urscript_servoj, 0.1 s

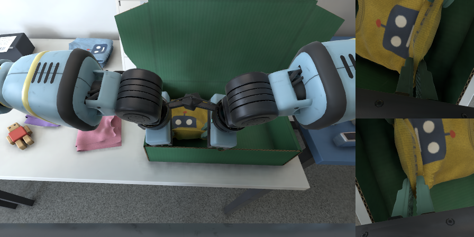R joints 129 33 -110 125 69 -64 10, 446 -76 850, 28 19 -94, 96 -7 27, 7. L joints 115 26 -94 119 66 -77 7, 452 22 851, 28 -19 -94, -96 -4 -28, 6. Torso joints 367. Base. Head 0 54. Camera 201 0 1258, 58 0 -81, 0 -100 0
servoj([2.2475, 0.5821, -1.9121, 2.1859, 1.2079, -1.1124, 0.1741]) # right
rq_move(239) # right
servoj([2.0083, 0.4482, -1.6441, 2.0758, 1.1456, -1.3436, 0.1213]) # left
rq_move(240) # left
set_torso([0.367])
set_base([0.000, 0.000, 0.0000])
set_head([0.0010, 0.9499])

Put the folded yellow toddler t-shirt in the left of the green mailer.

servoj([2.2417, 0.5839, -1.9124, 2.1898, 1.2201, -1.1096, 0.1641]) # right
rq_move(243) # right
servoj([1.9997, 0.4499, -1.6425, 2.0738, 1.1660, -1.3396, 0.1080]) # left
rq_move(246) # left
